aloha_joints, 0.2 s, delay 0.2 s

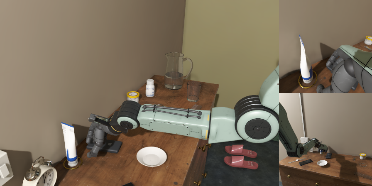R joints -7 20 69 -24 -48 79, 770 47 56, 39 31 -87, 62 -79 0, 41, tips 19 15 141, 19 98 143, 8 53 89, -13 49 80. Torso joints 764. Camera 309 627 612, 37 -83 -42, -91 -41 0
[-0.122, 0.351, 1.196, -0.428, -0.840, 1.375, 0.36, 0.019, 0.015, 0.141, 0.019, 0.098, 0.143, 0.008, 0.053, 0.089, -0.013, 0.049, 0.080, 0.764]

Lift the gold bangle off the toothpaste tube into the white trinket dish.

[-0.166, 0.481, 0.909, -0.529, -0.713, 1.521, 0.36, 0.019, 0.015, 0.143, 0.019, 0.098, 0.145, 0.008, 0.053, 0.089, -0.013, 0.048, 0.079, 0.764]
